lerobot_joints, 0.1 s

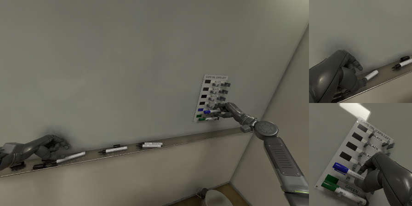R joints 50 56 11 76 96 -38 -37, 656 -558 997, 85 17 -49, 50 0 87, 3, tips 16 34 124, 16 59 126, 6 45 64, -10 42 57, -22 41 52. L joints 61 46 -25 101 62 -59 35, 649 216 856, 24 -53 -82, -95 2 -30, 12, tips 15 -27 124, 15 -66 125, 6 -43 74, -10 -40 66, -22 -39 60. Torso joints 122. Base. Head -17 6. Camera 226 -28 1230, 89 -29 -35, -28 -96 8
{"right_j1.pos": 49.6, "right_j2.pos": 56.5, "right_j3.pos": 11.0, "right_j4.pos": 76.0, "right_j5.pos": 95.8, "right_j6.pos": -37.9, "right_j7.pos": -37.2, "right_grip.pos": 3, "right_thumb_x.pos": 15.6, "right_thumb_y.pos": 34.0, "right_thumb_z.pos": 124.2, "right_index_x.pos": 15.8, "right_index_y.pos": 59.1, "right_index_z.pos": 125.6, "right_middle_x.pos": 6.5, "right_middle_y.pos": 45.1, "right_middle_z.pos": 64.5, "right_ring_x.pos": -10.3, "right_ring_y.pos": 42.5, "right_ring_z.pos": 57.2, "right_little_x.pos": -22.1, "right_little_y.pos": 41.4, "right_little_z.pos": 51.8, "left_j1.pos": 60.6, "left_j2.pos": 45.6, "left_j3.pos": -25.3, "left_j4.pos": 100.8, "left_j5.pos": 61.8, "left_j6.pos": -59.0, "left_j7.pos": 34.5, "left_grip.pos": 13, "left_thumb_x.pos": 14.7, "left_thumb_y.pos": -27.4, "left_thumb_z.pos": 124.3, "left_index_x.pos": 14.8, "left_index_y.pos": -66.1, "left_index_z.pos": 125.3, "left_middle_x.pos": 6.3, "left_middle_y.pos": -43.3, "left_middle_z.pos": 74.4, "left_ring_x.pos": -9.9, "left_ring_y.pos": -40.2, "left_ring_z.pos": 66.3, "left_little_x.pos": -21.6, "left_little_y.pos": -39.0, "left_little_z.pos": 59.7, "t1.pos": 122.3, "forward.pos": 0.0, "left.pos": 0.0, "turn_left.pos": 0.0, "pan.pos": -17.2, "tilt.pos": 5.8}

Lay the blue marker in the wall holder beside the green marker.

{"right_j1.pos": 53.1, "right_j2.pos": 55.0, "right_j3.pos": 8.6, "right_j4.pos": 73.1, "right_j5.pos": 95.2, "right_j6.pos": -37.9, "right_j7.pos": -39.0, "right_grip.pos": 0, "right_thumb_x.pos": 16.6, "right_thumb_y.pos": 38.9, "right_thumb_z.pos": 122.7, "right_index_x.pos": 16.6, "right_index_y.pos": 54.1, "right_index_z.pos": 123.6, "right_middle_x.pos": 6.4, "right_middle_y.pos": 45.1, "right_middle_z.pos": 64.2, "right_ring_x.pos": -10.4, "right_ring_y.pos": 43.0, "right_ring_z.pos": 57.1, "right_little_x.pos": -21.8, "right_little_y.pos": 41.5, "right_little_z.pos": 51.3, "left_j1.pos": 60.6, "left_j2.pos": 45.6, "left_j3.pos": -25.3, "left_j4.pos": 100.8, "left_j5.pos": 61.7, "left_j6.pos": -59.0, "left_j7.pos": 34.6, "left_grip.pos": 13, "left_thumb_x.pos": 14.6, "left_thumb_y.pos": -27.6, "left_thumb_z.pos": 124.3, "left_index_x.pos": 14.5, "left_index_y.pos": -66.2, "left_index_z.pos": 125.3, "left_middle_x.pos": 6.0, "left_middle_y.pos": -43.4, "left_middle_z.pos": 74.8, "left_ring_x.pos": -10.0, "left_ring_y.pos": -40.1, "left_ring_z.pos": 65.8, "left_little_x.pos": -21.2, "left_little_y.pos": -38.5, "left_little_z.pos": 59.2, "t1.pos": 122.3, "forward.pos": 0.0, "left.pos": 0.2, "turn_left.pos": 0.0, "pan.pos": -17.1, "tilt.pos": 5.8}
